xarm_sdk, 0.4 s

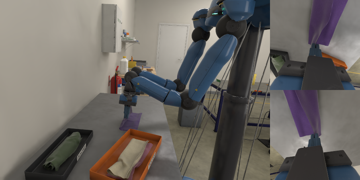R 508 -130 84, 8 0 -100, 100 -4 8, 2. L 517 96 83, 7 0 -100, -100 5 -7, 2. Base. Camera 414 1003 469, 7 -97 -24, -100 -8 5
right.set_servo_cartesian([507.7, -129.8, 83.7, 175.4, -0.1, 87.8])
right.set_gripper_position(16)
left.set_servo_cartesian([516.8, 95.9, 83.4, -175.9, 0.3, -92.6])
left.set_gripper_position(16)
base.move(0.0, 0.0, 0.0)

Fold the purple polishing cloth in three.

right.set_servo_cartesian([511.2, -129.9, 99.1, 171.8, -0.2, 86.4])
right.set_gripper_position(4)
left.set_servo_cartesian([528.6, 94.6, 99.4, -172.2, 0.4, -93.9])
left.set_gripper_position(0)
base.move(0.0, 0.2, 0.0)
